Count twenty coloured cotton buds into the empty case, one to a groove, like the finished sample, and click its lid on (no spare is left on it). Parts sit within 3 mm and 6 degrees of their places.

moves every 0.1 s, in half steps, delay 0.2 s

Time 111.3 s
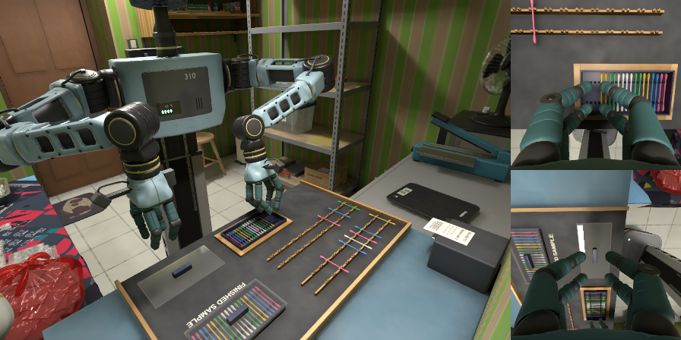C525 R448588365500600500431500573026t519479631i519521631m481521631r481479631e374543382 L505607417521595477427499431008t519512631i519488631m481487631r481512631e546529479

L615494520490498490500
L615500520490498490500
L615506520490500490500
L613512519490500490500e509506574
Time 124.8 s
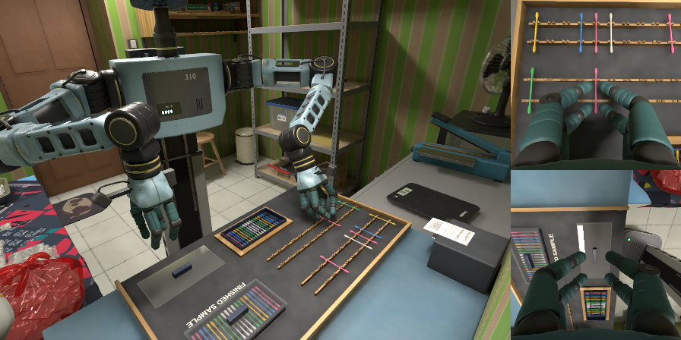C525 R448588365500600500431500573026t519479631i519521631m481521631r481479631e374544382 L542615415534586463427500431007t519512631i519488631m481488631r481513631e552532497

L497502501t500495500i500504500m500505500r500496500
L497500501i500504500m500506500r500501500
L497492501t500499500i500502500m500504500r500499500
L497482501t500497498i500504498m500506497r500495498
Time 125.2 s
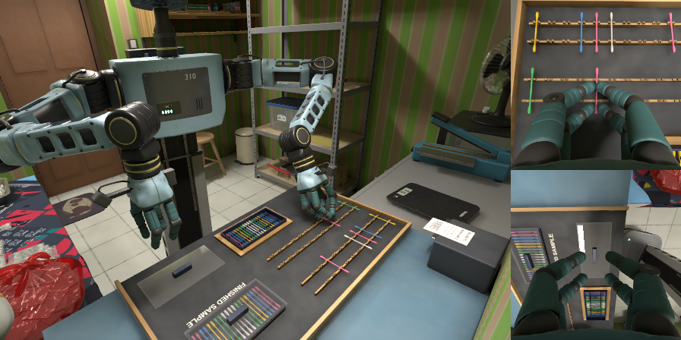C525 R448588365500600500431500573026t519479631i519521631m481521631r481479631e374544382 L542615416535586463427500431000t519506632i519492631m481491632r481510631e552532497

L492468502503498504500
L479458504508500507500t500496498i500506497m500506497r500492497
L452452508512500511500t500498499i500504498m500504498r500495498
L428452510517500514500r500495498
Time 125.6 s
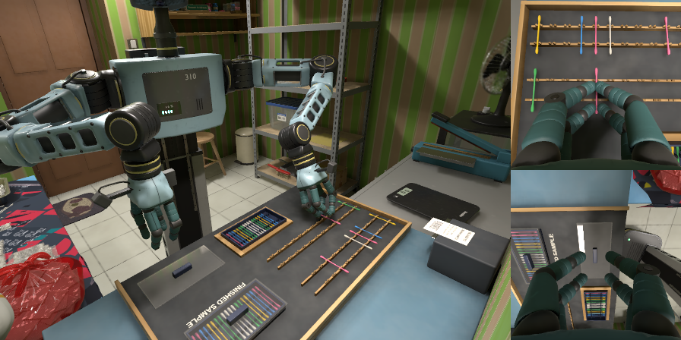C525 R448588365500600500431500573026t519479631i519521631m481521631r481479631e374544382 L541611416533588465428500431000t519505631i519493631m481493631r481509631e552531498

L406460512518500517500m500504498e490474460
L396472513520500518500
L390484516520500518500
L390494516520500518500
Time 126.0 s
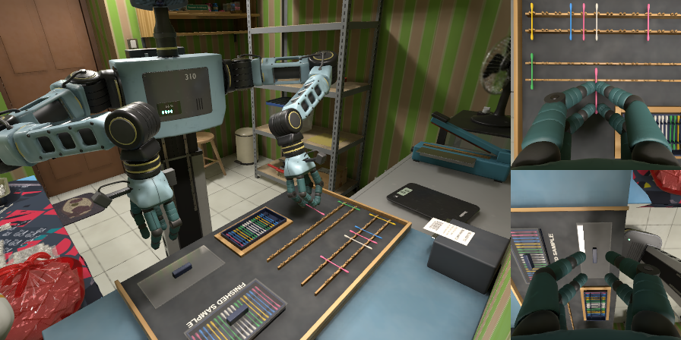C525 R448588365500600500431500573026t519479631i519521631m481521631r481479631e374544382 L527604417525593473427500431000t519506631i519493631m481492631r481509631e551527493

L397504516518500517500
L412512515516500516500
L437518511511500513500
L461520508509500509500
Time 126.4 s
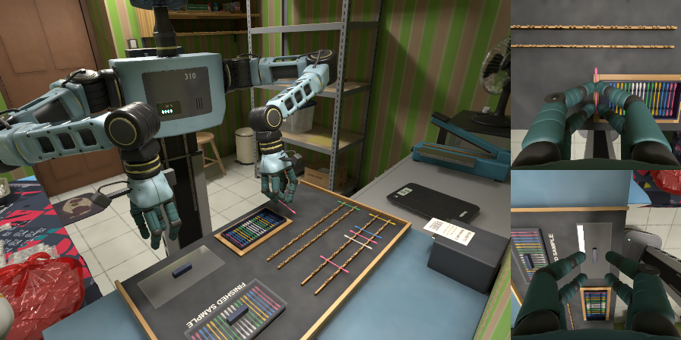C525 R448588365500600500431500573026t519479631i519521631m481521631r481479631e374544382 L510604420516597484428500431000t519506631i519493630m481492631r481509631e548527484

L481516505
L494508503503500504500
hold
Li500503499
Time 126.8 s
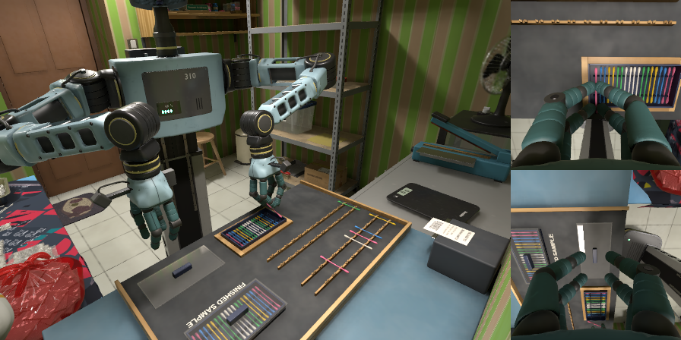C525 R448588365500600500431500573026t519479631i519521631m481521631r481479631e374544382 L504607421512598487428500431000t519506631i519493630m481492631r481509631e547528481

hold
hold
L499514502
L500526500500502500500
L500532500
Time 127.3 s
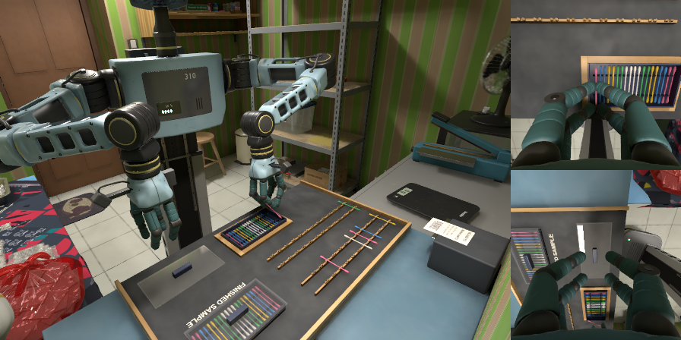C525 R448588365500600500431500573026t519479631i519521631m481521631r481479631e374544382 L505607421512599488428500431000t519506631i519493631m481492631r481509631e547529481

L501524498t500498499
Lt500500499i500501499m500502499r500497499
Lt500504500i500497500m500498500r500501500
Lt500507500i500495500m500496500r500503500
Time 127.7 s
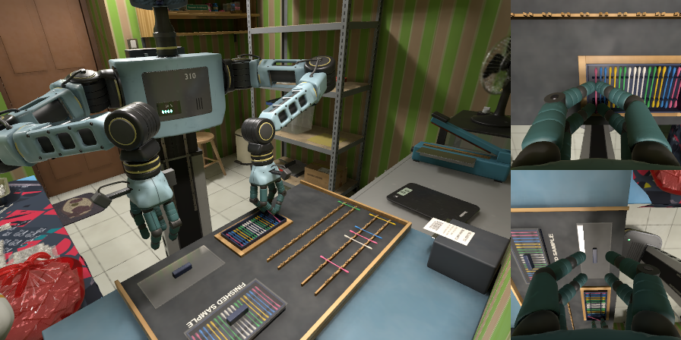C525 R448588365500600500431500573026t519479631i519521631m481521631r481479631e374544382 L505612420512599488427500432000t519506631i519493631m481492631r481509631e547531480

L499496502m500496500r500504500
L501488503r500503500
L503476499
L510468487497500498500
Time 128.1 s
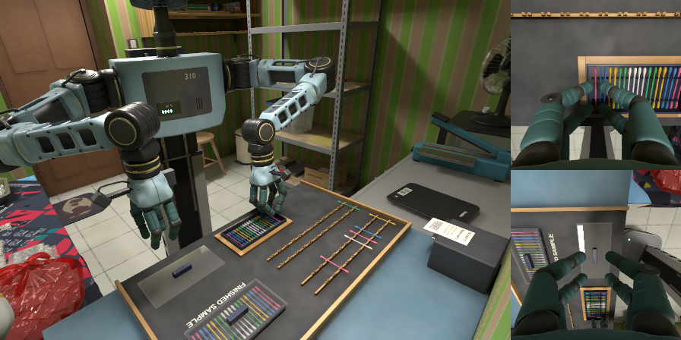C525 R448588365500600500431500573026t519479631i519521631m481521631r481479631e374544382 L505612420512599488427500432007t519512631i519489631m481488631r481512631e547531480

L519466470494500494500e497476494
L538470444490500490500
L553476422486500488500
L563484407485498485500
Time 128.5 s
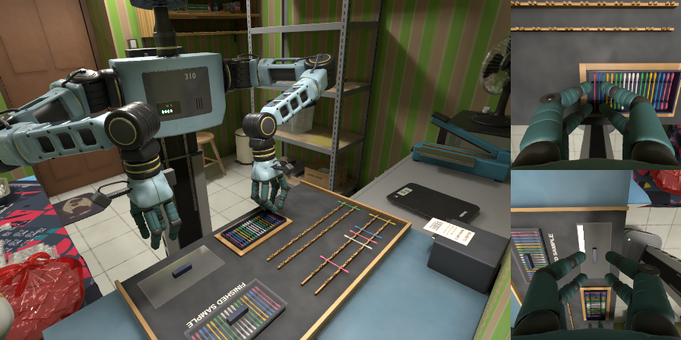C525 R448588365500600500431500573026t519479631i519521631m481521631r481479631e374543382 L508606416514598485427500432009t519513631i519488631m481487631r481513631e546528480

L566490402484498484500
L567498400484500484500
L567502400483500486500
L567508400481500485500
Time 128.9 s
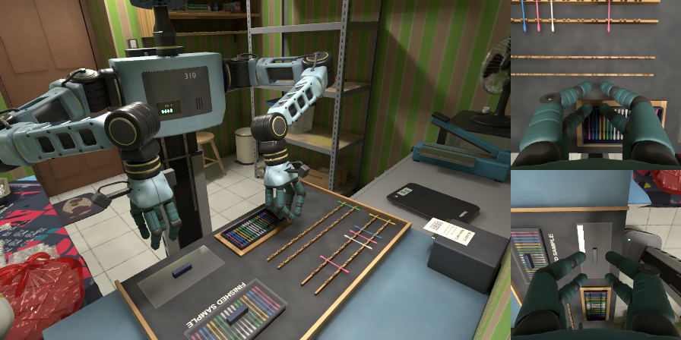C525 R448588365500600500431500573026t519479631i519521631m481521631r481479631e374543382 L518604401521595478428500431009t519513631i519488631m481487631r481513631e544527476

L565514401481500485500
L559522411483500486500
L549528424484500487500
L535530449488500489500
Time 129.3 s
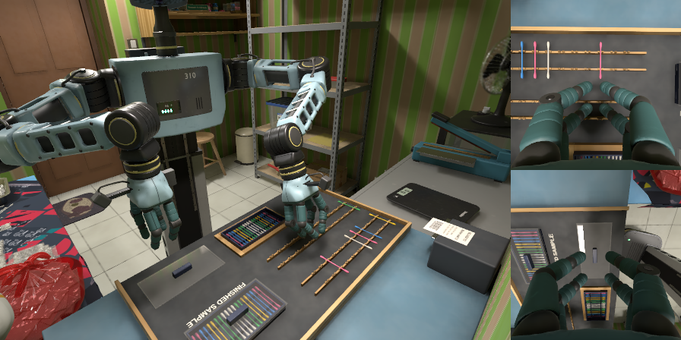C525 R448588365500600500431500573026t519479631i519521631m481521631r481479631e374543382 L530607382530590469428500431009t519513631i519488631m481487631r481513631e539531468

L521526471489500491500
L509518489
hold
hold
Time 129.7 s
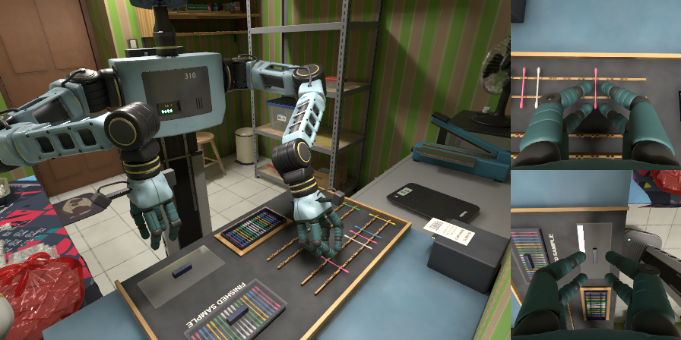C525 R448588365500600500431500573026t519479631i519521631m481521631r481479631e374543382 L535611375534587464428500431009t519513631i519488631m481487631r481513631e536535464

hold
hold
L501512503501500498500
L501522503
L501524503
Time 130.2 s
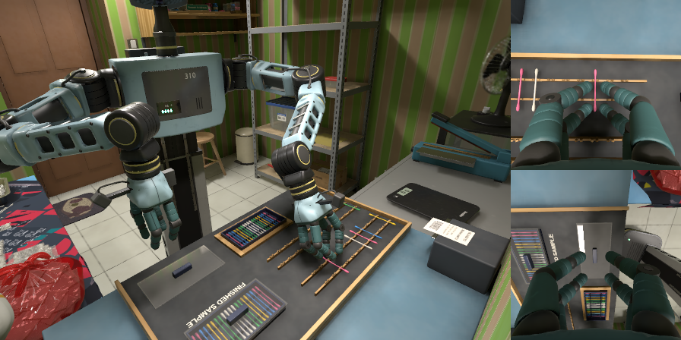C525 R448588365500600500431500573026t519479631i519521631m481521631r481479631e374543382 L535612375534586463428499431009t519513631i519488631m481487631r481513631e536536464

L501516503t500496500i500504500m500505500r500495500
hold
L500502504t500496500m500505500r500495500
Lt500496500i500504500m500505500r500495500
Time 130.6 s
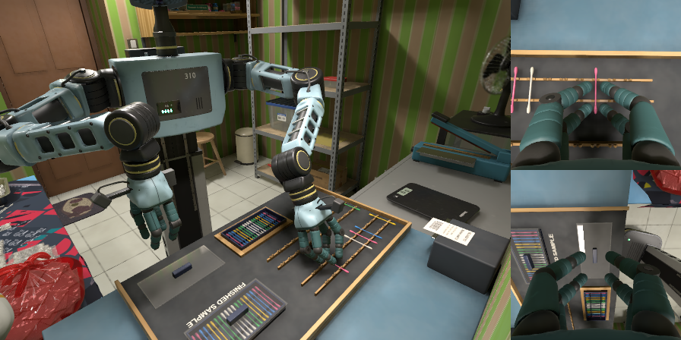C525 R448588365500600500431500573026t519479631i519521631m481521631r481479631e374543382 L535615375535586464428500431006t519511631i519489631m481488631r481512631e535537463

L499500502t500496501i500504501m500506500r500494500
L499494502t500496500i500504500m500501499r500499499
L498484503t500499499i500503499m500505498r500495498
L493468512503500502500t500496497i500507496m500510495r500490495
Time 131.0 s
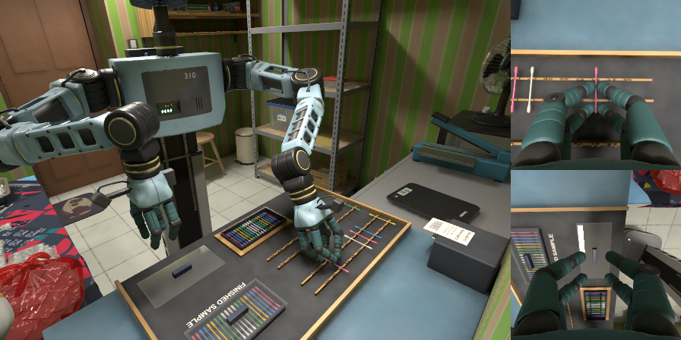C525 R448588365500600500431500573026t519479631i519521631m481521631r481479631e374543382 L535614375535586464428500431000t519507631i519493631m481491632r481509632e535537463

L485456526506500506500t500499498i500503497m500506497r500494497e515468515
L470452554510500510500e525462525
L453456579514500512500
L441464598516500513500i500503499
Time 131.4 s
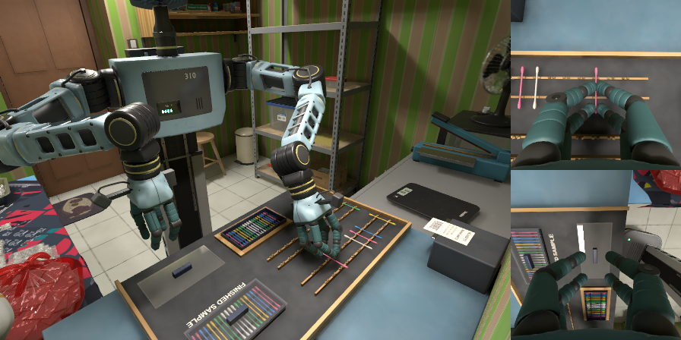C525 R448588365500600500431500573026t519479631i519521631m481521631r481479631e374544382 L534610377533588466428500431000t519507630i519494630m481492631r481508631e537533466

L436472606517500514500
L434482610516500516500
L433488612516500516500
L431496611516500516500e521492539
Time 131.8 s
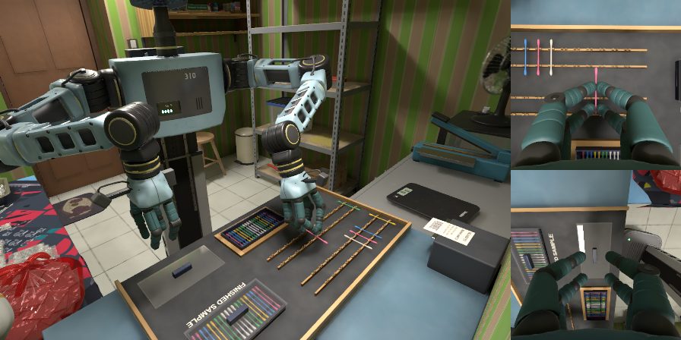C525 R448588365500600500431500573026t519479631i519521631m481521631r481479631e374544382 L526604390527592471428500431000t519507630i519493630m481492631r481508631e542529472

L432502609519500515500e519492536
L436508602517500514500e514498528
L445514591516500513500e511506525
L460518567512500511500e506510515
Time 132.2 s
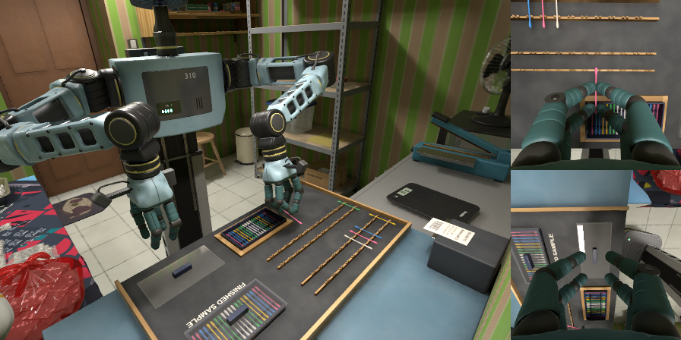C525 R448588365500600500431500573026t519479631i519521631m481521631r481479631e374543382 L513603411518596481427500431000t519507630i519494630m481492631r481508631e547526481

L474520543510500508500
L487514523
hold
hold
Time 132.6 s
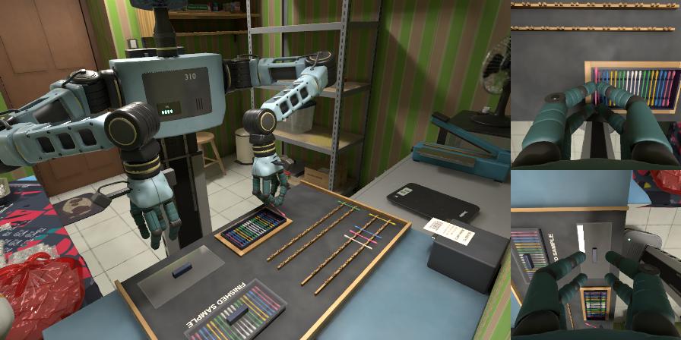C525 R448588365500600500431500573026t519479631i519521631m481521631r481479631e374544381 L506606422513598487427500431000t519507630i519494630m481492631r481508631e548528483

hold
hold
L500514500501500503500
L500526500501498503500
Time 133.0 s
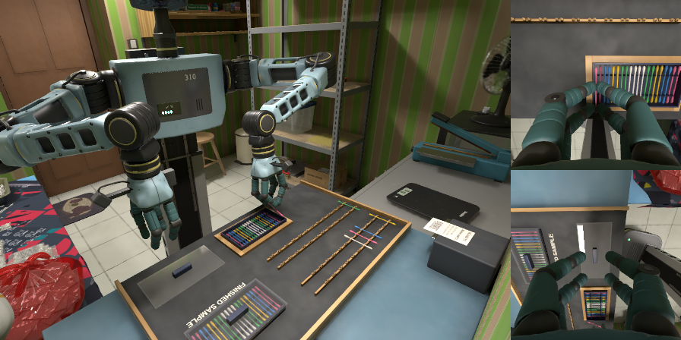C525 R448588365500600500431500573026t519479631i519521631m481521631r481479631e374544382 L506607422512598488427500431000t519507630i519494630m481492631r481508631e548528483

L501530498
L501524498
Lt500501500i500501499m500503498r500497498
Lt500503500i500497500m500499499r500501499
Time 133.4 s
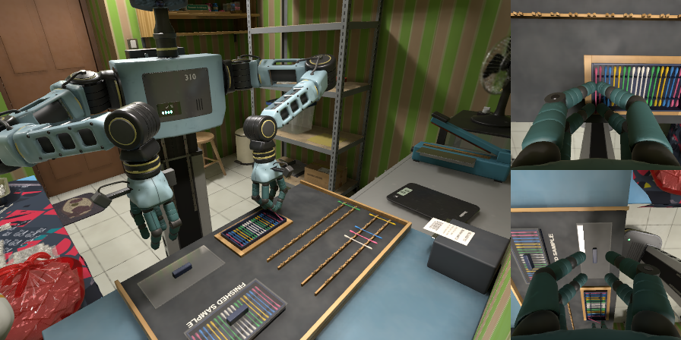C525 R448588365500600500431500573026t519479631i519521631m481521631r481479631e374544382 L506611422511599488428500431000t519507630i519494630m481492631r481508631e547530482

Lt500505501i500494501m500496500r500504500
L499498502
L501488503m500497501r500503501
L501476503m500498500
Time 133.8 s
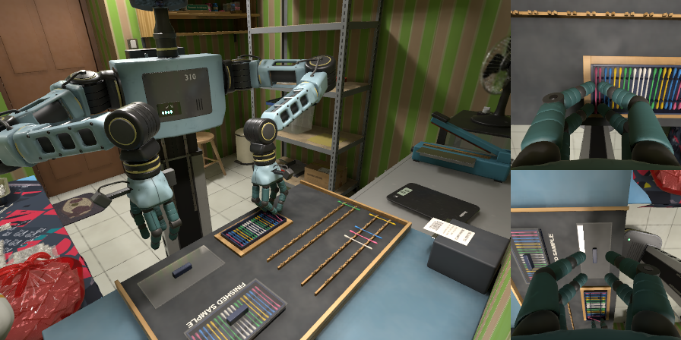C525 R448588365500600500431500573026t519479631i519521631m481521631r481479631e374544382 L506612422511599488428500431005t519511631i519490631m481489631r481511631e547531482

L499456502m500499500r500501500
L499444502
L499442502
L499450502
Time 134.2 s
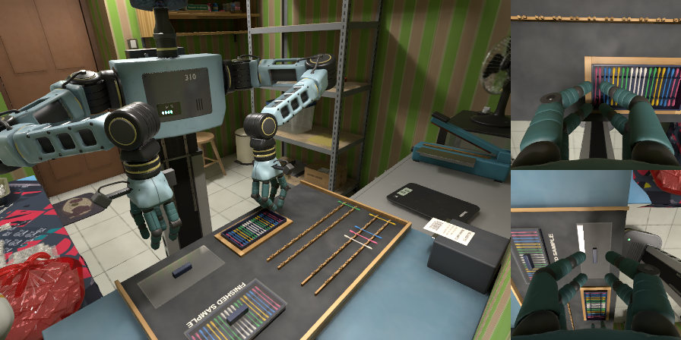C525 R448588365500600500431500573026t519479631i519521631m481521631r481479631e374544382 L506606422511599488428500431008t519512631i519488631m481487631r481513631e548528483

L499468502
L499484502
hold
hold
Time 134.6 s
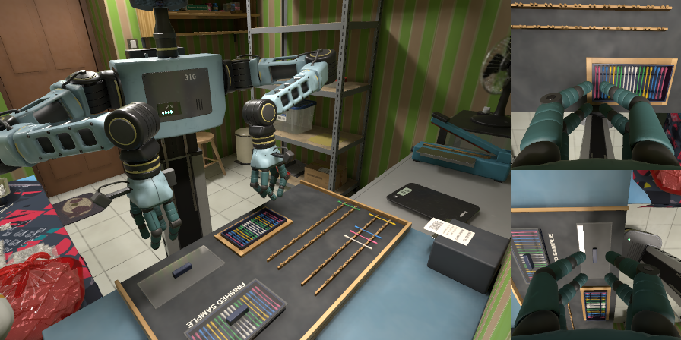C525 R448588365500600500431500573026t519479631i519521631m481521631r481479631e374544382 L506600422511599488428500431008t519512631i519488631m481487631r481513631e548526484

hold
R503506504 L508488507498500499500t500512500i500488500m500488500r500511500
R505514507 L520474513496500495500t500516500i500484500m500485500r500515500
R510528510 L545462525494500494500m500486500e516482553
R515538515498500499500 L567456535491500491500e522484579
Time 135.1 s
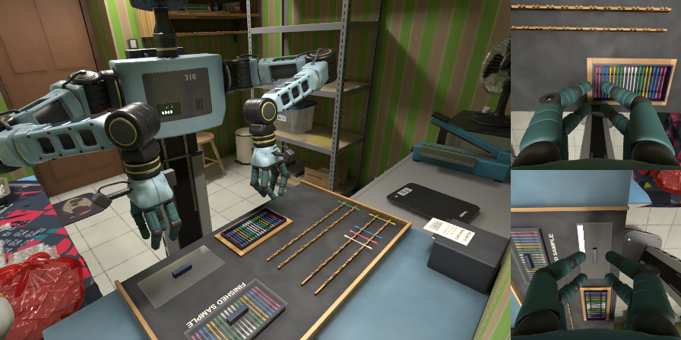C525 R448589365500600500431500573026t519479631i519521631m481521631r481479631e374544382 L507598422512598487428500431024t519521631i519480631m481480631r481520631e549525486

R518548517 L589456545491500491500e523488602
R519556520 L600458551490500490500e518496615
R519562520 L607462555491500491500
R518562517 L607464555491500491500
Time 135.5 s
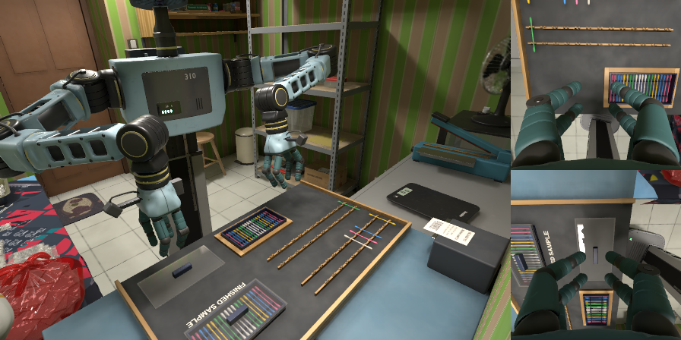C525 R451596367500600500431500573026t519479631i519521631m481521631r481479631e376547382 L521591429517597482428499431039t519528631i519472631m481472631r481528631e552523502

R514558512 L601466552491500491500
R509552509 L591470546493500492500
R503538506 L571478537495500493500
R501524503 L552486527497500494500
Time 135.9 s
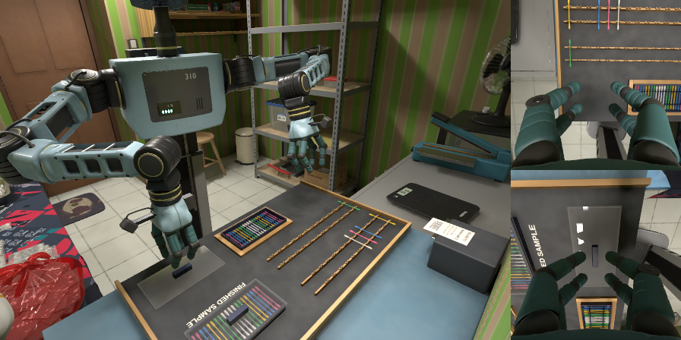C525 R454607369500600500431500573026t519479631i519521631m481521631r481479631e378551383 L538585437521595477428499431040t519528631i519472631m481472631r481528631e552526522

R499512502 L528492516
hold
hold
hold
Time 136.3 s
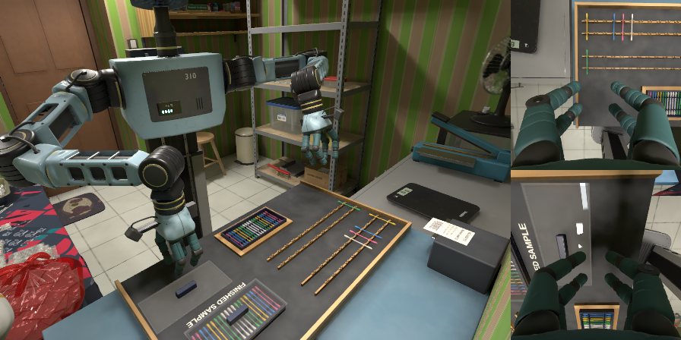C525 R454610370500600500431500573026t519479631i519521631m481521631r481479631e379553383 L545583440523594475428500431040t519528631i519472631m481472631r481528631e551528529

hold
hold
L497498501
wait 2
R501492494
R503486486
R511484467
